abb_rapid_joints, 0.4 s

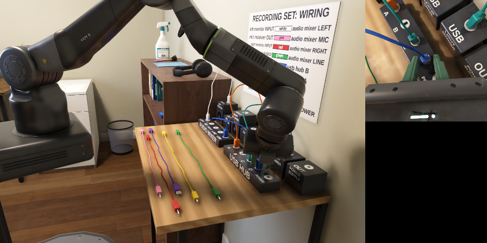R joints 49 70 49 36 70 -108, 538 -436 812, 36 42 -83, 71 -71 -5, 29. Torso joints 478. Base. Camera 19 -835 1153, 52 79 -34, 84 -55 0
MoveAbsJ [48.5,70.0,49.3,35.8,69.9,-108.1], vmax, fine, tool0;
g_MoveTo 28.7;
Set_torso [478.0];
Set_base [0.0,0.0,0.0];

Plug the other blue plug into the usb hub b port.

MoveAbsJ [45.3,63.2,63.2,33.8,47.3,-84.3], vmax, fine, tool0;
Set_base [-0.1,-0.2,0.0];
